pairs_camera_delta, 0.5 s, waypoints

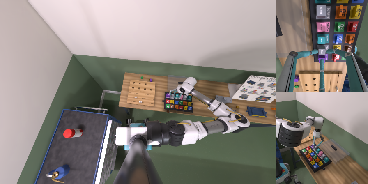R 376 26 1091, -13 34 93, -60 72 -35, 35, tips 0 -24 199, 21 12 199, -20 12 199. Base. Camera 1112, -1 -36 -93

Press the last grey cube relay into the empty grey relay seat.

position x=-2 y=+3 z=+4 grip=-18 thumb thumb_x=+0 thumb_y=+11 thumb_z=+0 index index_x=-9 index_y=-6 index_z=+0 middle middle_x=+9 middle_y=-5 middle_z=+0 | base forward=+0 left=+0 turn_left=+0.0
